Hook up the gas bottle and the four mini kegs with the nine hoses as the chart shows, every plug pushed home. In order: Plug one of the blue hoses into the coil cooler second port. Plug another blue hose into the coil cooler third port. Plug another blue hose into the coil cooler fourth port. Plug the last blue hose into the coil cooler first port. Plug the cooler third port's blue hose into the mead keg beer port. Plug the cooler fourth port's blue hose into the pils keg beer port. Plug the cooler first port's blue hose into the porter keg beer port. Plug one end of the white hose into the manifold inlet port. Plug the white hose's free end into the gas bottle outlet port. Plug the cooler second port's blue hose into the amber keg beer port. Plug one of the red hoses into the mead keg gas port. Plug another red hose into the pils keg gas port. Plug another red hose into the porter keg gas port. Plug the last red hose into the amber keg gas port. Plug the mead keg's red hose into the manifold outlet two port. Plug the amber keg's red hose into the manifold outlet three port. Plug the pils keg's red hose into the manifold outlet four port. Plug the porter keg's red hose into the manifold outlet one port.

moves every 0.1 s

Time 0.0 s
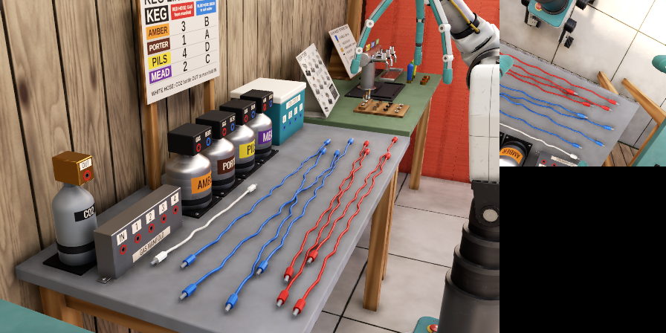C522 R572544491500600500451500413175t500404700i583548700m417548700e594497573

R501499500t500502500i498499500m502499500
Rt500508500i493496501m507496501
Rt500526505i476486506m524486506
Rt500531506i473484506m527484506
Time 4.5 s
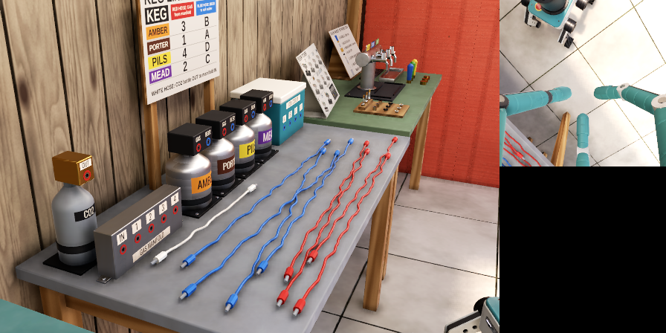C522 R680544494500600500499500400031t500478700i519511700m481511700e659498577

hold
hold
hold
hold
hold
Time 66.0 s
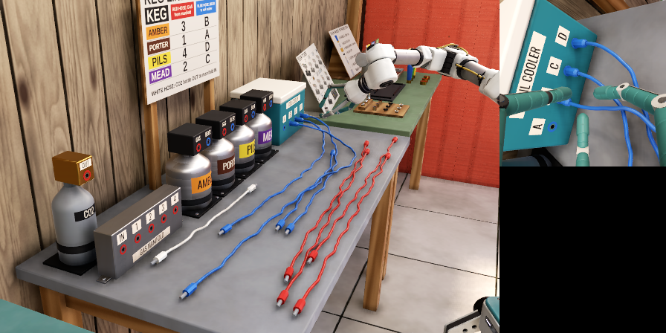C522 R567627707447560560539580455030t500479699i519511699m481511700e678579716

R501502442495525496500
R500504442495525497500
R499506442495525497500
R499508442494525497500e435480451
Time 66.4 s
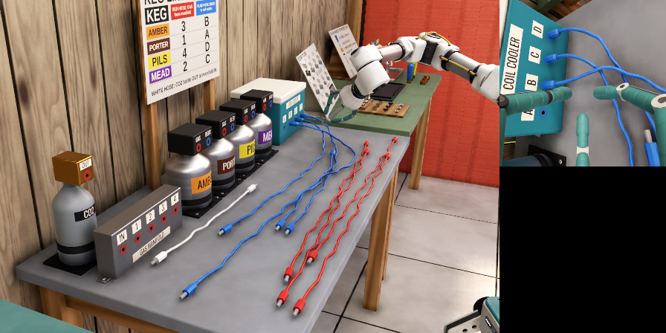C522 R568629689468565569527576441030t500479699i519511699m481511700e653567703

R499510443494524498500e441479446
R499511444494524498500e447478443
R499512445495524499500e453482444
R498513447494524499500e458491447
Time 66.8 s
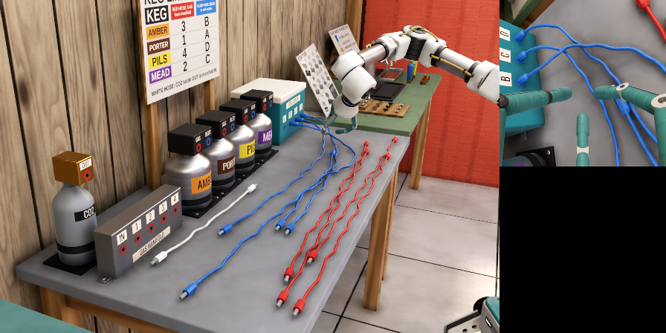C522 R569633671489570570511571431030t500479699i519511699m481511700e634560684

R498513452495522500500e465497453
R498513459495519500500e473498460
R500513469497513500500e481501471
R500513477498507500500e487504481
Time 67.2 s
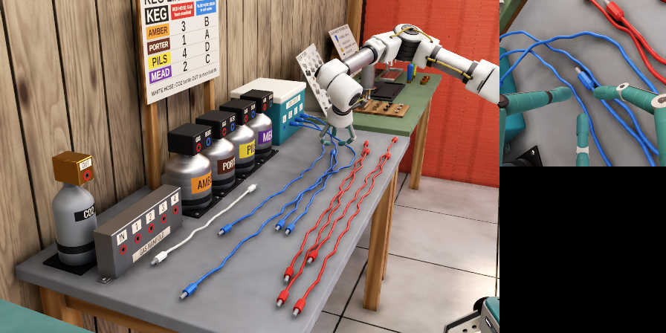C522 R569638656505574567495568427030t500479699i519511699m481511700e624558670

R501510486499503500500e492507491
Re496503495
hold
hold
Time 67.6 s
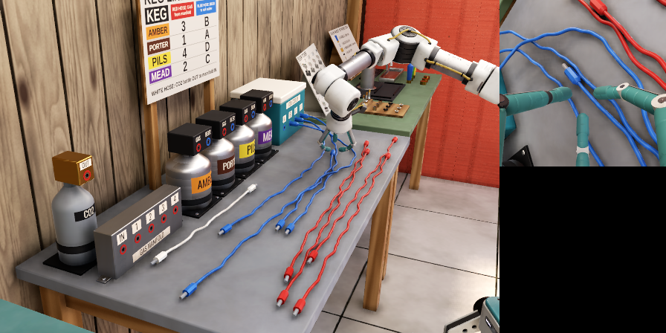C522 R569641653507574567493567426030t500479699i519511699m481511700e622559667

hold
R501506515500499500500t500497500i503502500m498501500
R501514529500498501500t500494500i506503500m495503500
R502521537499497501500i505503500
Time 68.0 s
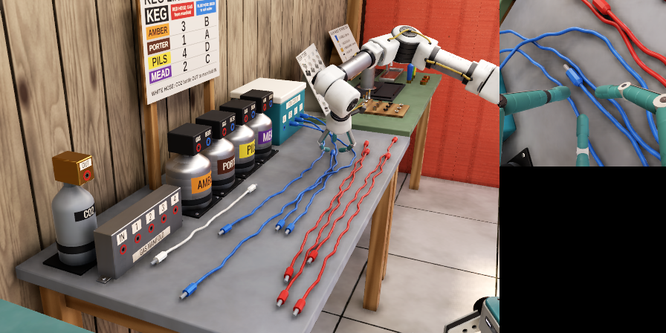C522 R569643657506574567494567426037t500475699i522512700m479512700e624560670

R502523533t500497500
R502521522500498500500
R502518512
R501514504
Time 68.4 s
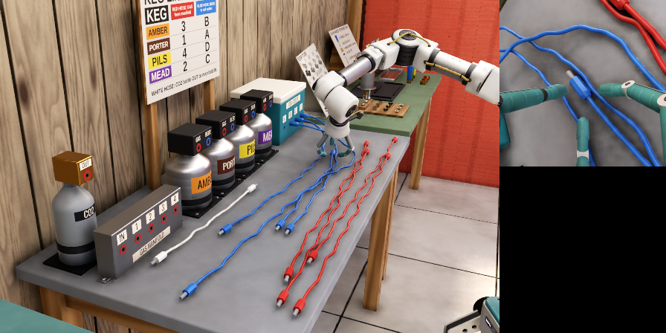C522 R569650666504575566495566425043t500472699i524514700m476514700e626563676

R501509501
hold
hold
R501502500m499503500
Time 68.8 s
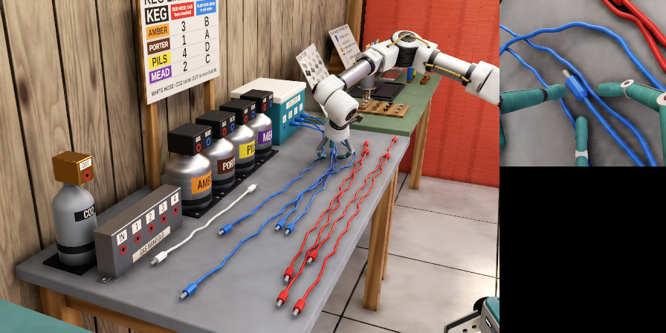C522 R569652666504575566495567426041t500472699i524512699m476512699e626564676

Ri500503501
hold
Ri500504501m499505501
Rt500506500i480491497m520491497
Ri479490495m521490495
hold
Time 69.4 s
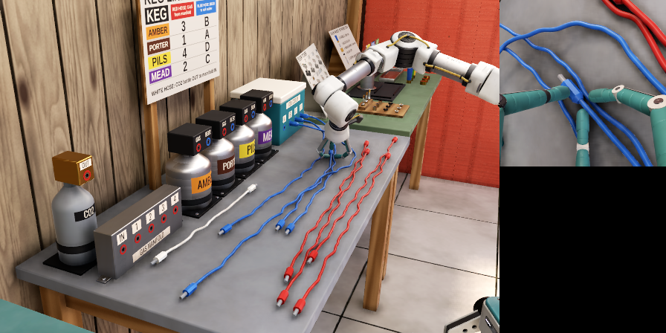C522 R569653666504575566496567426016t500477699i509505697m491505697e626565676

hold
Ri494498498
hold
hold
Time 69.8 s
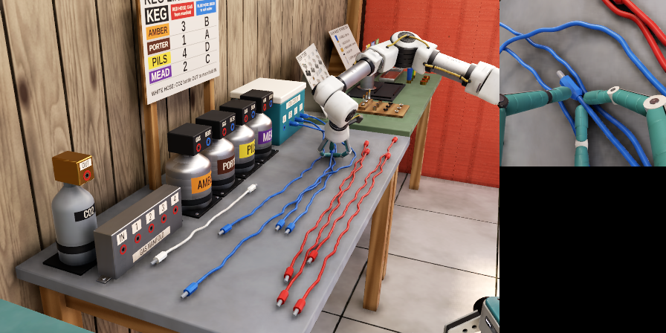C522 R569653666504575566496567426014t500478699i508503696m492503696e626565676

hold
hold
hold
R501492500500498500500
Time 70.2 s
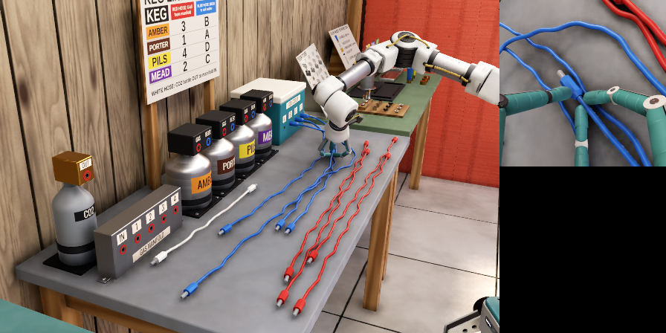C522 R569653666504575566496567426014t500478699i508503696m492503696e626565676

R501485501500496500500
R501478503501491501500
R501475505502486501500
R500474508503481501500
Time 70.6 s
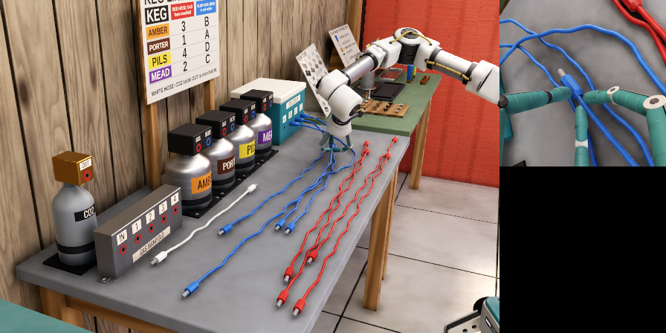C522 R569648667498574567502567426014t500478699i508503696m492503696e629561679

R498474512503479500500
R497475517503477500500
R495477520503477501500e531488526
R494480522503477501500e533494529
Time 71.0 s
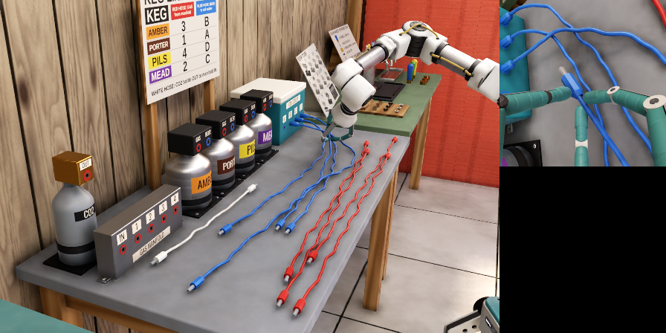C522 R567640673481572567519569431014t500478699i508503696m492503696e638557686

R493482523503477501500e535503533
R492486525502477501500e537514537
R491488526502477502500e540521539
R490493527502476502500e541527538
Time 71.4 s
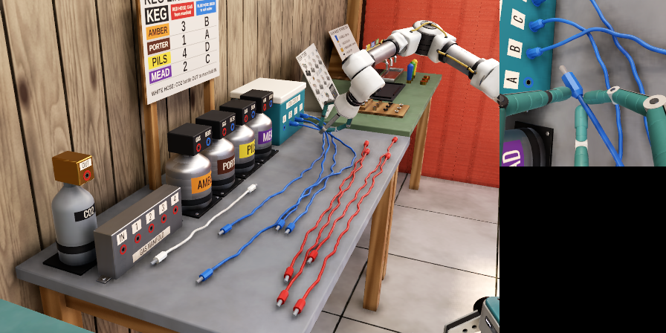C522 R563635680463570561536571440014t500478699i509503696m492503696e650559697

R488496527503476502500e542533537
R487500527503476502500e543531533
R487504526503477503500e542531529
R487509524502477503500
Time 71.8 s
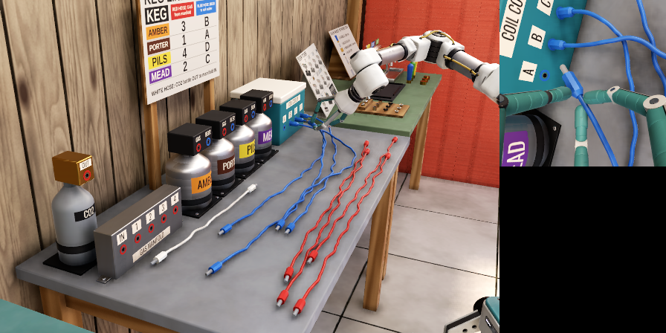C522 R557635689447568550549573453014t500478699i509503696m492503696e663568708

R487513521502478503500
R489514517502480503500e533532518
R491514513502482503500
R492513509501486502500
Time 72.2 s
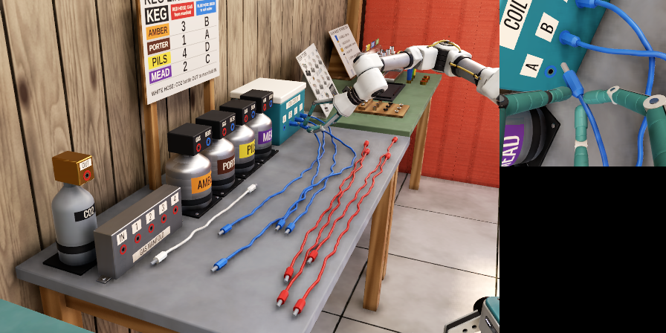C522 R552640694434565538556576467014t500478699i509503696m491503696e674578715

R494511506501490501500
R497507503500494501500
R499503501
hold
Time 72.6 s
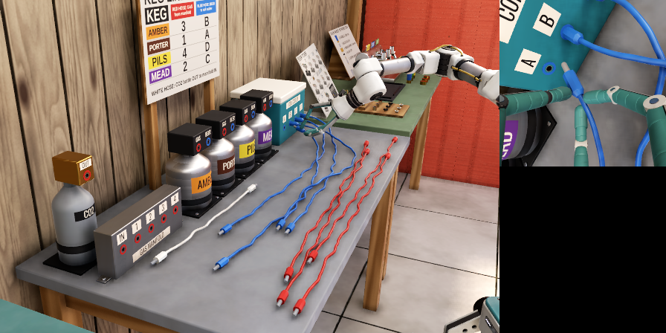C522 R550643696430564532558576472014t500478699i509503696m491503696e678581716

hold
hold
R500498500499495498500
R498497502499490496500
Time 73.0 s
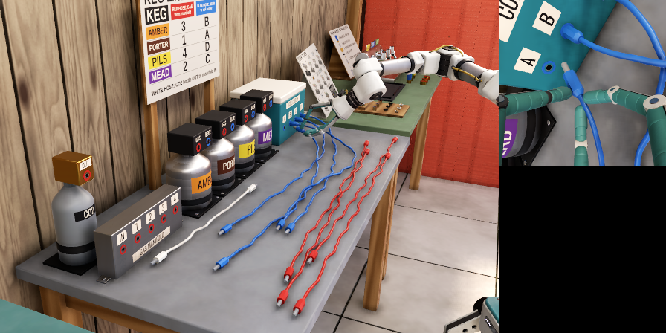C522 R550643696430565530560576474014t500478699i509503696m491503696e678581716

R497495504498485495500
R496494504498484494500
R496494504498483494500
R496494504498483494500
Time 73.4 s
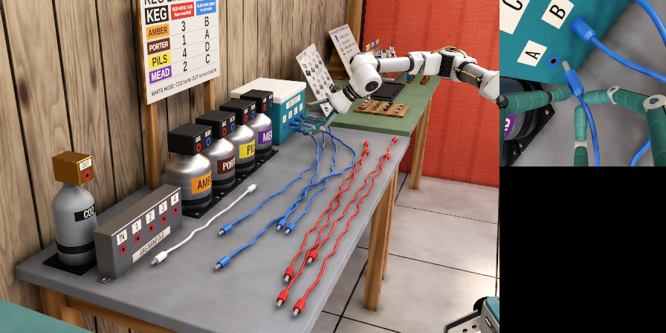C522 R548643696431571516569570484014t500478699i509502696m491502696e681583717

R496494504499483494500
R495494503499484495500
R494495503500488496500
R493496503
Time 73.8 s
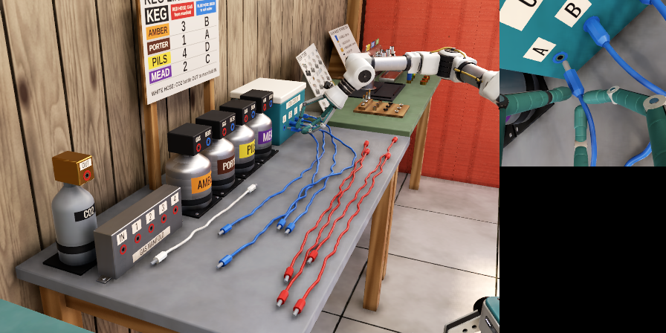C522 R546642697434575504575566495014t500478699i509502696m491502696e681584717

hold
R498498500
hold
hold
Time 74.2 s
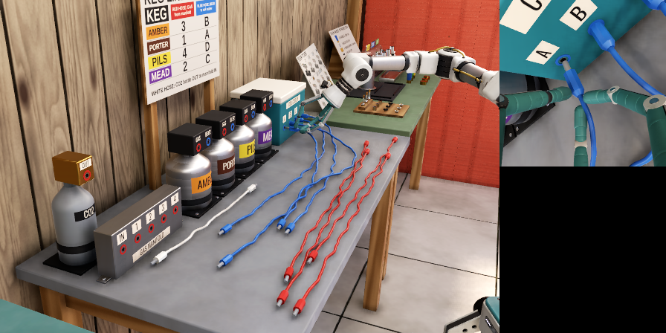C522 R545641698434575503575566496014t500478699i509502696m491502696e680583717

R500499498
R499499498
R497499499
R496499500
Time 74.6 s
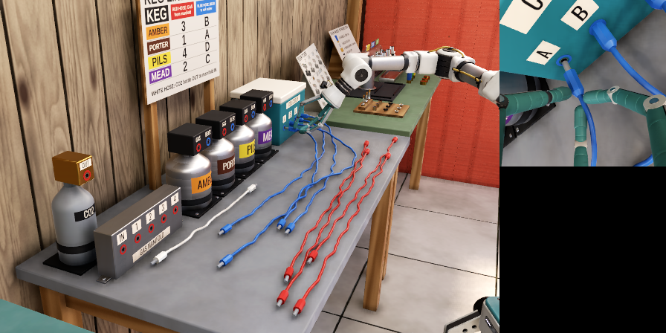C522 R544642698434575503575566496014t500478699i509502696m491502696e679583717

R494498502
R493497502500500501500
R493497502500504505500
R492498502501508509500
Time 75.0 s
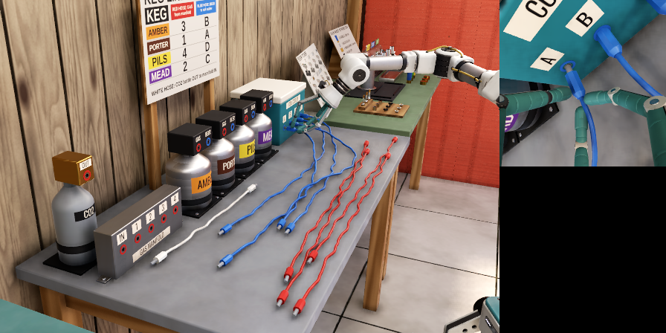C522 R542641698433574505573568494015t500478699i507504696m490504696e678582716

R493499502501512512500e501499500
R492499501502513514500m508497498
R493499501503513515500i497495499
R491499501504513515500
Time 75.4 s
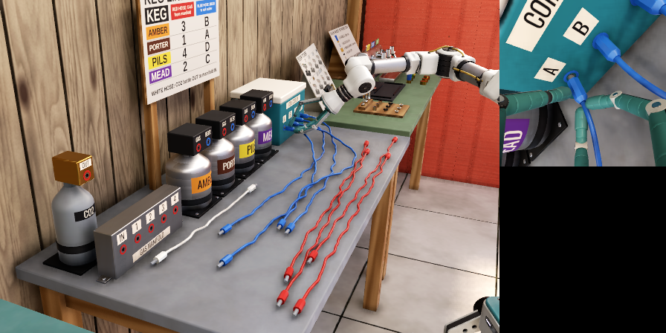C522 R540641700424563517561578486015t500478699i505508695m489504697e679582716

R487499502504514515500
R483497503504513514500
R482496504503509511500
R483495505i495489500m511495497
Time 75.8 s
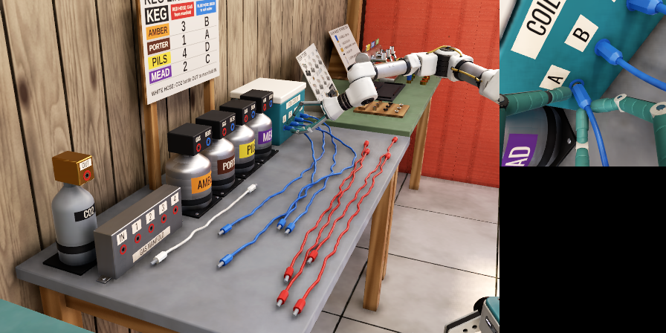C522 R537641701419552528549585482020t500478699i505515696m489505697e676582716

R486496505i492488498
Ri488487495m507498498
R505495498t500497501i491487495
R512498495t500494502i493487496m506500499
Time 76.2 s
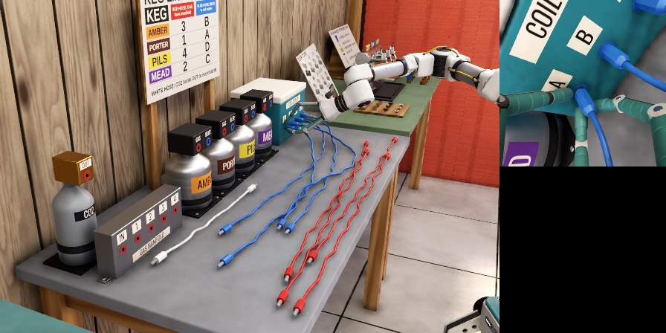C522 R535641702419551529547586482017t500479699i503514696m491503697e674582715

R517499492t500492502i494487496m507500498
R518499491
R514498493
Rt500505499
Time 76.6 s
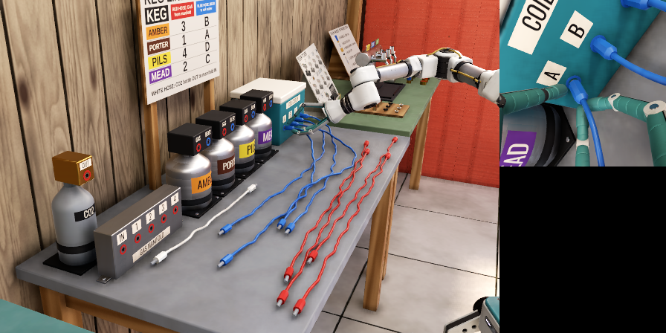C522 R539641700419550529547587482016t500472701i502508695m493503696e677583716

R504499498500501500500
hold
hold
hold
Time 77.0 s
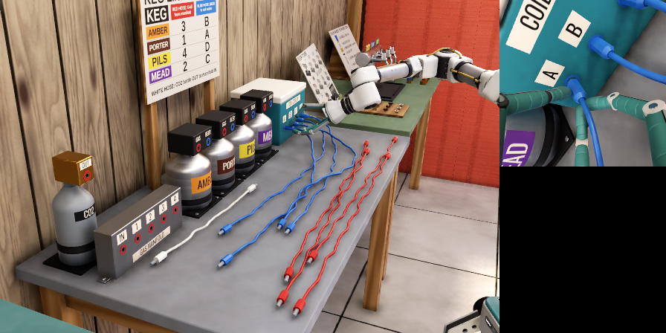C522 R539642700419550530547587482011t500477700i502507695m494503696e677584716

Rt500501500i520505505m488508504
Ri523506506
Ri523506505
Ri503501500
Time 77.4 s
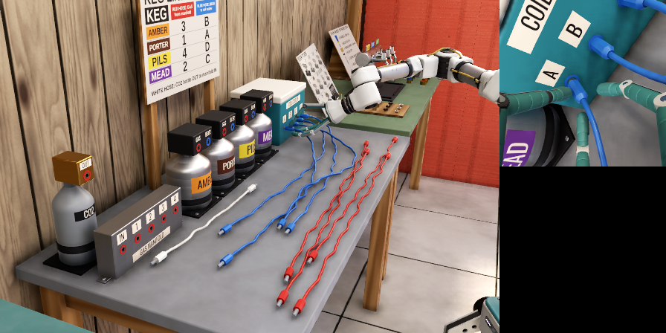C522 R540642700419550530547587482034t500478700i526513701m482510700e677584716

Ri495499499
hold
R501498499500501499500
R502497498500502498500
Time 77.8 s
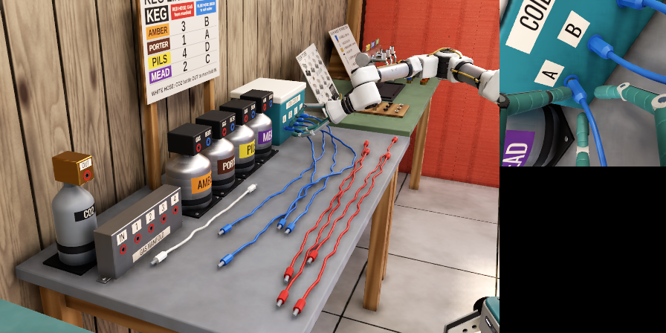C522 R540642700419551530547586481030t500478700i520511700m482511700e677584716

R503495498499503497500
R504495498499504496500i499500500
R504495498499504496500e493492498
R503495498499504496500
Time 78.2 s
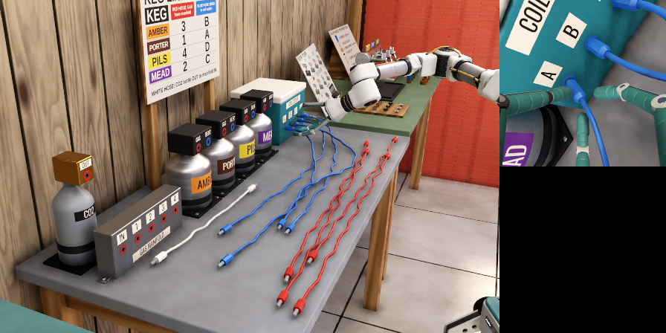C522 R541641699423554533550584479030t500478700i519511700m482511700e676582715

R503495498499504497500
hold
hold
R501498499
hold
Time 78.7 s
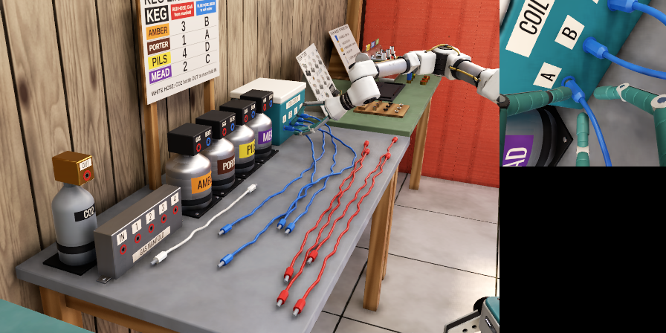C522 R541641699425556535551583476030t500478700i519511700m482511700e674580715

hold
Ri476486491m524486491
hold
Ri481489492m519489492
hold
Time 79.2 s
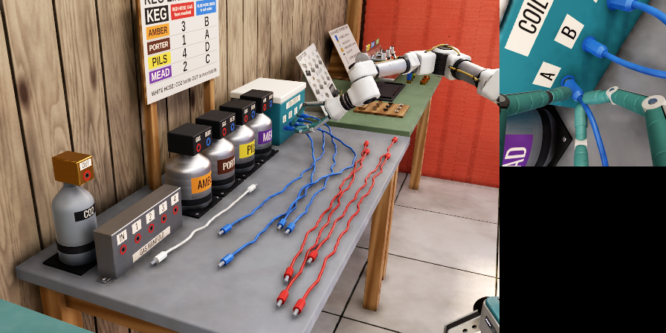C522 R542641699425556535551583476012t500478700i508502696m492502696e674580715

hold
hold
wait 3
R497500501501500502500
R494501502501500503500
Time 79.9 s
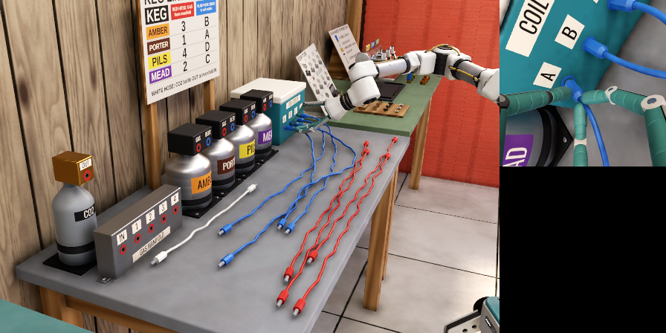C522 R541641699425556535550583476011t500478700i507501696m493501695e674580715

R492501503502500503500
R489499505502500504500
R485497507502500504500
R482496509502500504500
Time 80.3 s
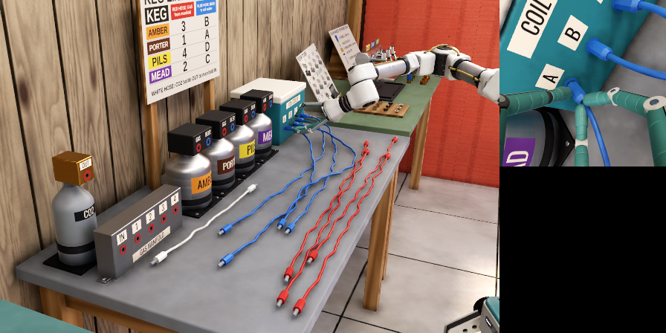C522 R539641700423553536548585478011t500478700i506504695m493503695e673581714

R482496509
R484497508i481489493m520491492
Ri482487494m523488489
hold
